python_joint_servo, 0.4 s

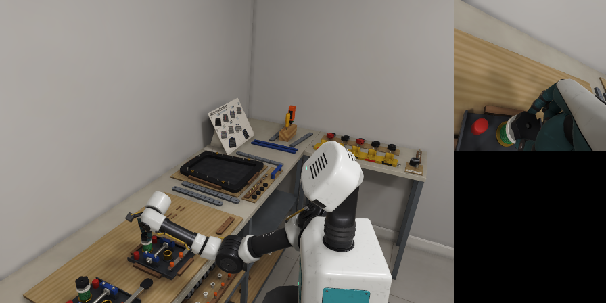R joints 49 12 66 -14 -83 37, 642 -405 893, 0 0 -100, 71 -71 0, 20, tips 14 23 124, 15 70 125, 7 45 63, -10 42 56, -22 42 51. Torso joints 300. Base. Camera 183 653 1773, 12 -90 -42, -99 -14 2
arm.servo_j([0.860, 0.213, 1.160, -0.237, -1.441, 0.642])
arm.gripper.move(0.020)
arm.move_thumb(0.014, 0.023, 0.124)
arm.move_index(0.015, 0.070, 0.125)
arm.move_middle(0.007, 0.045, 0.063)
arm.move_ring(-0.010, 0.042, 0.056)
arm.move_little(-0.022, 0.042, 0.051)
torso.move(0.300)
base.move(0.000, 0.000, 0.000)

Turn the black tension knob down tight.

arm.servo_j([1.027, 0.126, 0.818, -0.541, -1.559, 1.205])
arm.gripper.move(0.004)
arm.move_thumb(0.020, 0.061, 0.109)
arm.move_index(0.021, 0.033, 0.109)
arm.move_ring(-0.010, 0.042, 0.057)
arm.move_little(-0.021, 0.042, 0.051)
